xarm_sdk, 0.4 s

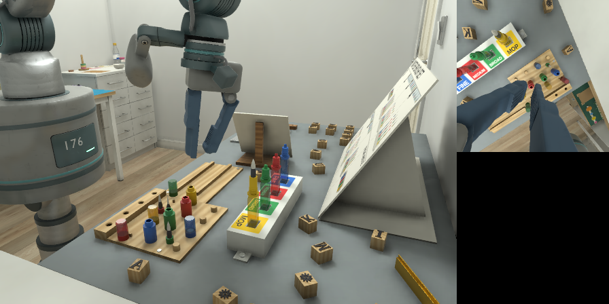R 636 -155 150, -11 -9 -99, -77 -63 14, 12. Base. Camera 915 -613 336, -40 85 -34, 91 42 -2
arm.set_servo_cartesian([636.5, -155.4, 150.4, 172.0, 0.2, -50.9])
arm.set_gripper_position(117)
base.move(0.0, 0.0, 0.0)

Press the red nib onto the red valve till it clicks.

arm.set_servo_cartesian([549.0, -152.8, 105.8, 169.8, -0.1, -19.8])
base.move(0.2, -0.2, 0.0)
